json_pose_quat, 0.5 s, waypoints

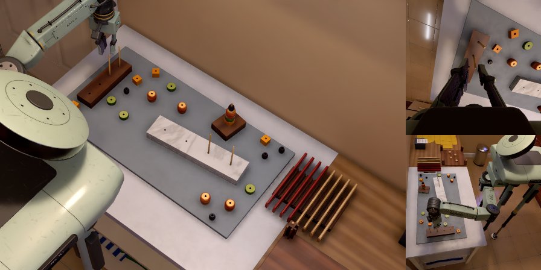R 661 303 172, 0 -1 -100, 37 -93 0, 21. Base. Camera -278 -679 1649, 48 30 -82, 60 -80 6
{"arm": {"position": [0.661, 0.303, 0.172], "rotation": [0.003, 0.982, 0.187, -0.001], "gripper": 0.021}, "base": [0.000, 0.000, 0.000]}

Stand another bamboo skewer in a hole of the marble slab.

{"arm": {"position": [0.661, 0.301, 0.097], "rotation": [0.001, 0.982, 0.187, 0.000]}}
